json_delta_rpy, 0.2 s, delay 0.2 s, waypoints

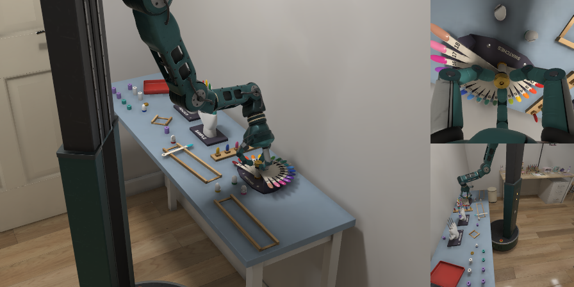R 358 232 834, 0 1 -100, -57 82 1, 29, tips 0 -23 136, 20 11 136, -20 11 136. Base. Camera 444 -1397 1870, -12 85 -50, 99 14 -1

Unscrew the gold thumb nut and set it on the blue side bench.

{"arm": {"position": {"x": 0.0, "y": -0.3, "z": 0.3}, "rotation": {"roll": -0.3, "pitch": 0.4, "yaw": -54.9}, "grip": 0.19, "thumb": {"thumb_x": 0.0, "thumb_y": 0.1, "thumb_z": 0.3}, "index": {"index_x": 0.2, "index_y": 0.0, "index_z": -0.1}, "middle": {"middle_x": 0.6, "middle_y": -0.5, "middle_z": -0.1}}, "base": {"forward": 0.2, "left": 0.0, "turn_left": 0.0}}
